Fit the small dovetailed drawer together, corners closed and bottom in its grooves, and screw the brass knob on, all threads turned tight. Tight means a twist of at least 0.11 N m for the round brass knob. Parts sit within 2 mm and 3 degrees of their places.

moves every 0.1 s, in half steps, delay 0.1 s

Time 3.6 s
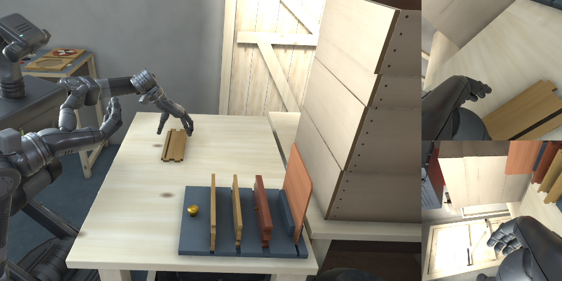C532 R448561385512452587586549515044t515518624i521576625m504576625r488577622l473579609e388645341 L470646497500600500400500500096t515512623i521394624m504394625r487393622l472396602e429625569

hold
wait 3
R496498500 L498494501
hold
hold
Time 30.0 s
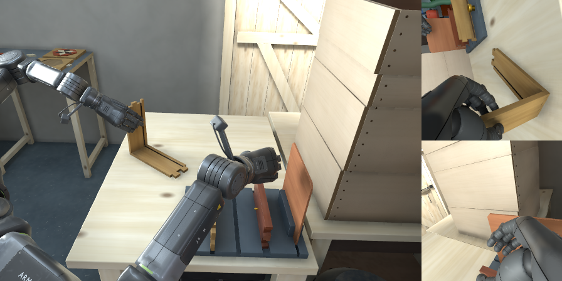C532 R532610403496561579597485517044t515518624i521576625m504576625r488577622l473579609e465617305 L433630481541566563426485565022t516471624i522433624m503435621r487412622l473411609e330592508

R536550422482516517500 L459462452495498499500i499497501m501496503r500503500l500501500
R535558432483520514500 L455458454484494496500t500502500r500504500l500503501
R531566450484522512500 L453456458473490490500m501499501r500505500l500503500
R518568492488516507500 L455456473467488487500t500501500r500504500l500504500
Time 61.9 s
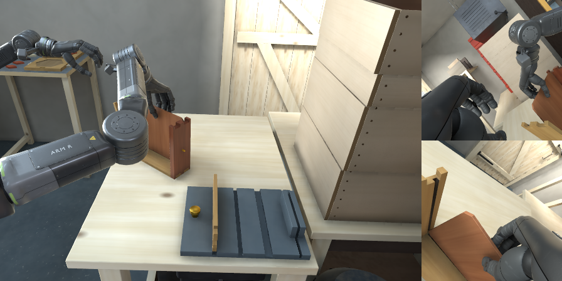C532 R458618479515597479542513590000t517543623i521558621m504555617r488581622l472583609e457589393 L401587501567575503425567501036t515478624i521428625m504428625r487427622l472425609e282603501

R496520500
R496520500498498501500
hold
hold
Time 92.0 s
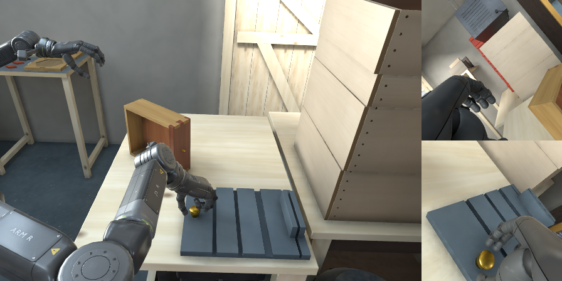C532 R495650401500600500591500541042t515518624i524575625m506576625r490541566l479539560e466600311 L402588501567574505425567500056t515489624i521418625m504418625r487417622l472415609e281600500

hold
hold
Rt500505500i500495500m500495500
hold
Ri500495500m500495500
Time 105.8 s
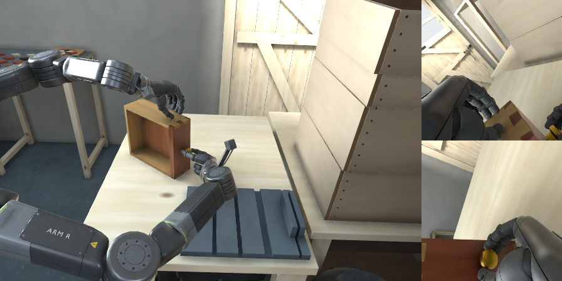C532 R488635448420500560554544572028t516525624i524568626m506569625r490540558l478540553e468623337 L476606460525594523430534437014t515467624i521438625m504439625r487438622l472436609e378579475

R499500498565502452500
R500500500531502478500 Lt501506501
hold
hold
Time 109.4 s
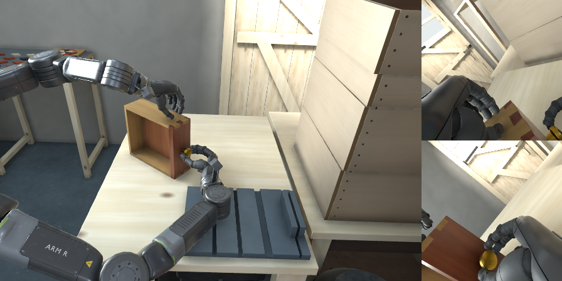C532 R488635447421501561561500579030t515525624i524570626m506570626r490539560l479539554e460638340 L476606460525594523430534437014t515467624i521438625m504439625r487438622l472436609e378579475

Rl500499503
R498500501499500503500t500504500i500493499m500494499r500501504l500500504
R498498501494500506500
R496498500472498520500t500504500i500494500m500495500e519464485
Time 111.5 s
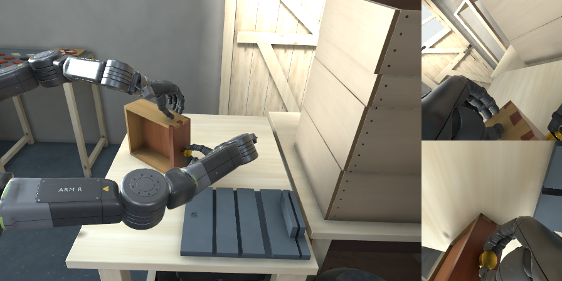C532 R488636448421500561498600497023t515528624i524566625m506566625r490541557l478541552e470607364 L476606460525594523430534437014t515467624i521438625m504439625r487438622l472436609e378579475

R497498499558500456500t500498500i500501500m500501500e509530407 Lt500505502
R497498499578500439500m500501500
R497498499588500432500
R497498499591502430500
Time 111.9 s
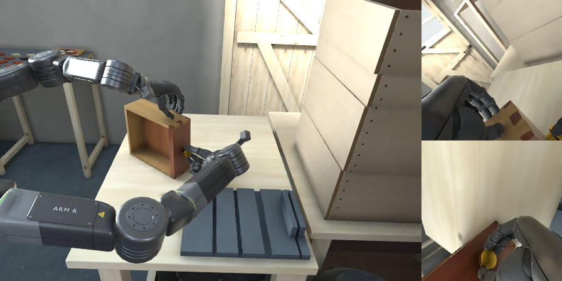C532 R488636447420500560527589536027t516526624i524568625m506568625r490540558l478540552e471612348 L476606460525594523430534437013t515467625i521438625m504439625r487438622l472436609e379579475

R498498501591502430500i499500500e473578444 Lt500506501
R498498501591502430500
R498498501592500431500
R499500498574502444500 Lt500507501
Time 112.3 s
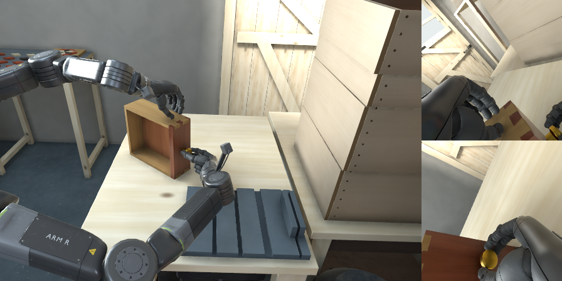C532 R488635448420501560557531576027t516526624i523568625m506569625r490540558l478540552e466627337 L476606460525594523430534437013t515467625i521438625m504439625r487438622l472436609e378579475

R499500498540502470500
hold
R497498502502500499500r500500502l501500502
hold
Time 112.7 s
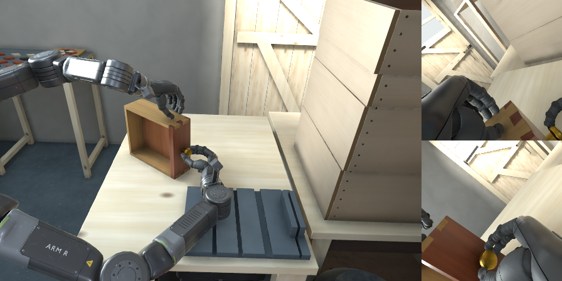C532 R488636447421500561561500579027t516526624i523568625m506568625r490540558l478540553e460638340 L476606460525594523430534437014t515467625i521438625m504439625r487438622l472436609e378579475

Rt499501500i500497500m500498500r500500508l501499507
R497498499495500503500t499503500i500495500m500495500 Lt499507501
R497498499485500511500
R496498500459500533500t500499501i500499500m501500500e528446480
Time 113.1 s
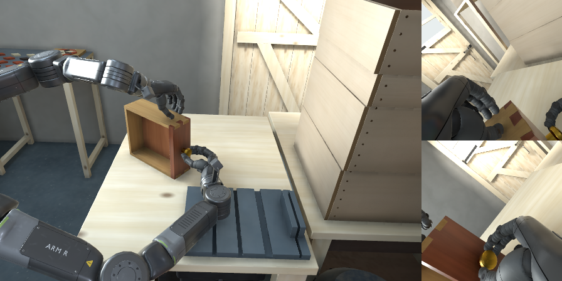C532 R488636447421500561561502579025t515527624i524566626m506567626r490540566l479539559e461638340 L476606460525594523430534437014t515467624i521438625m504439625r487438622l472436609e378579475

R496498500429498554500t500504499i500497499m500497498r500500499l500500499
R496496500411498567500t501510498i499495499m500495498r500500497l500500498
R496498500408500569500t501514496i499493498m500492497l501500497
R498498501407500571500t501512497i499493498r500500497
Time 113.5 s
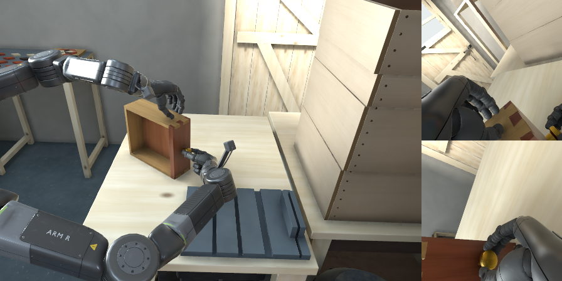C532 R488635448420500560549558565023t515529624i524566626m506567625r490540564l479539558e467624337 L476606460525594523430534437014t515468624i521438625m504439625r487438622l472436609e378579475

R498498501409500570500t501512497i499491498m499491498r500500497l501501497
R497498499415500565500r500500497
R497498499421500559500r500500497l500500498
R496496500440498544500m500493497r500500497l500500498 Lt499506501
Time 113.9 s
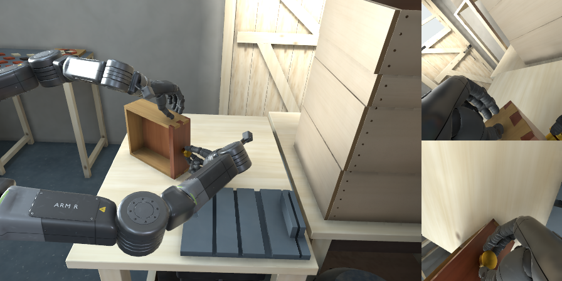C532 R488636448421499561511598515022t516528624i524564626m506566626r490540561l479540555e471611351 L476606460525594523430534437014t515468624i521438625m504439625r487438622l472436609e378579475

R496496500467498523500
R495496499t500513496i498493498r500501498l500501498
hold
hold
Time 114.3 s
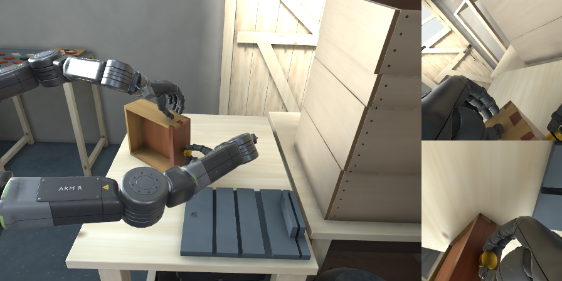C532 R488636448421500561496600494022t515529624i524565626m506566625r490540558l479540553e469606365 L476606460525594523430534437015t515468624i521438625m504439625r487438622l472436609e378579475

R495496499505500497500t500510497i499494498m500495498r500501499
R496496500515500489500t500503499i500498499m500498499r499500500e507504471 Lt500505501
R497498499542500469500t500499500i500501500m500501500r500499500
R497498499569500447500t500499500i500501500m500501500
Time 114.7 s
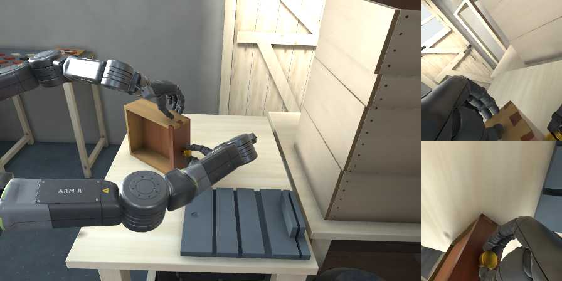C532 R488636448421500561501600500023t516528624i524565626m506567625r490541558l479540552e470607362 L476606460525594523430534437014t515468624i521438625m504439625r487438622l472436609e378579475

R496498498587500434500t500498500i500502500m500502500e499550385
R496496498591500430500t499498500i500502500m500503500
R497496499593502429500i500502500m500502500
R498498501593502429500
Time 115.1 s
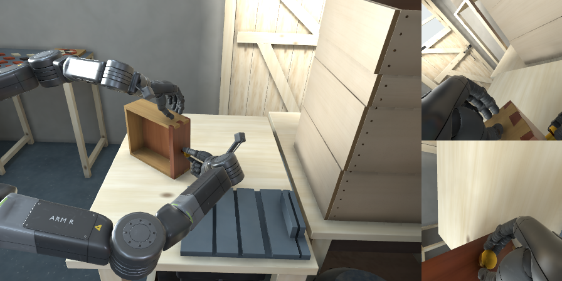C532 R488635447420500560540574553028t516525624i524568626m506569625r490540558l479540552e470615342 L476606460525594523430534437014t515468624i521438625m504439625r487438622l472436609e378579475

R498498501593502429500 Lt500505502
R498500501589502431500i500501500r500500501l500500501e456598511
R500500500561504454500r500500502
R502500499528504480500l500499502
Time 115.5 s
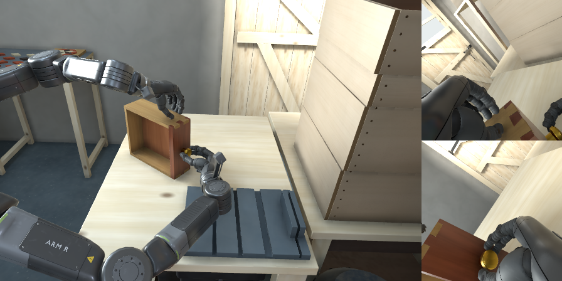C532 R487636448420501560560508579030t515525624i524569626m506570625r491540558l478540553e463634338 L476606460526594523430534437014t515467625i521438625m504439625r487438622l472436609e378579475

Rr500500502l501498503
Ri500499500r500501504l501498503
Rr500500504l501499503
R497498502498500501500t500504501i499493500m500495500r499500505l500501504
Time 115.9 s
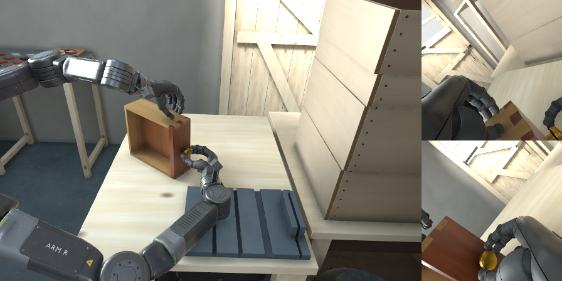C532 R488636447421500561561500579030t515525624i524569626m506570625r491540562l479538556e461637339 L476606460525594523430534437014t515467625i521438625m504439625r487438622l472436609e378579475

R497498502494500506500 Lt499506501
R497498499476498518500t500505500i500493500m500495500
R496496500446498542500i500497499m500499499
R496496500422498561500t501509497i499495498m500496498r500501499l500500499
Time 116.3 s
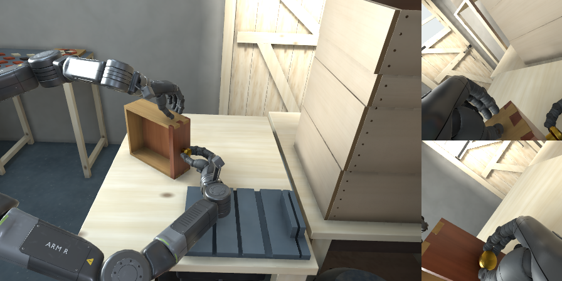C532 R488636447421500561560514579024t514527625i524565626m506567626r490540566l479539559e462636338 L476606460525594523430534437014t515467625i521438625m504439625r487438622l472436609e378579475

R496498500410500568500t502514496i498492497m500493497r500500497l500500497
R498498501408500569500t503515496i498491497m500492497l501500497e533406539 Lt500506500
R498498501406500570500t503514496i498490497r500500497
R498498501411500567500t502514496r500500497l501501498
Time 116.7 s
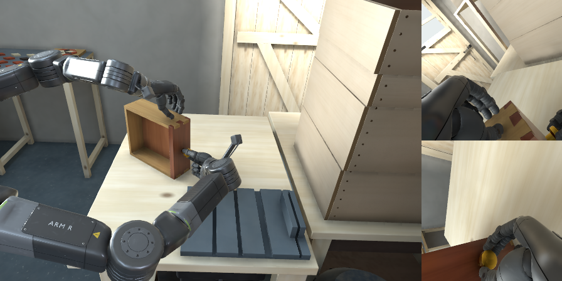C532 R488636448420500561537578549022t515528624i524565626m506566625r490540563l479539557e469618340 L476606460525594523430534437014t515468624i521438625m504439625r487438622l472436609e378579475

R498498501418500563500t502509497i499493498m500495498l501501498
R497496499426500556500t502511497r500500497l500500498
R497496499452500537500t502513497i499493498l500500498 Lt499505502
R497496499479500516500t502514497i499492498m499494498r500501497l500500498
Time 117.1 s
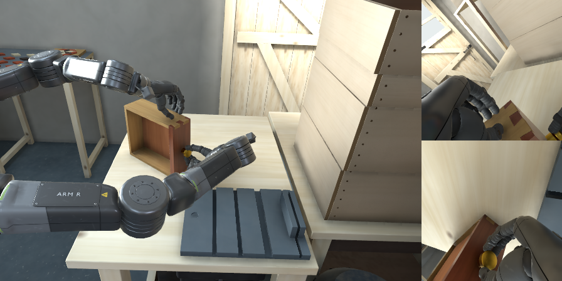C532 R488636448421500561499600499023t515528624i524565625m507566625r490540560l479540554e470607359 L476606460525594523430534437015t515468623i521438625m504439625r487438622l472436609e378579475

Rt502510498i499493499m499495499l500501498
Rr500501498l500501498 Lt499504501
Ri498492498m500495498r500501498
R496496500503500498500t501506499i499496499m500497499r500500499
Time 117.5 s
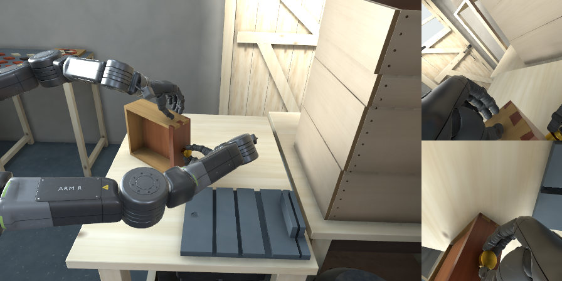C532 R488636448421500561496600494022t515528624i525565626m506566625r490541557l478541552e470606364 L476606460525594523430534437014t515467624i521438625m504439625r487438622l472436609e379579475

R496496500506500494500t500501500i500499500m500500499r500500501l500499501
R497498499522500483500t500499500i500501500m500501500
R497498499551500460500t500498500i500501500m500502500r500500501e512522415
R497498499577500440500i500502499m500502500
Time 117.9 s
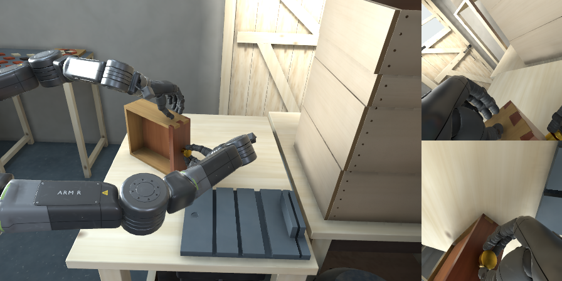C532 R488636448421500561504600505025t515527625i525567626m506567625r490541558l478540552e470607361 L476606460525594523430534437014t515467624i521438625m504439625r487438622l472436609e378579475

R496498498588500432500t499498500i500503500m500503500
R497498499591500430500i500502500
R498498501593500429500i500503500m501500500r500500501l501500501e474576439 L497506502t500505502
R498498501591502430500i500501500m500499500r500498503
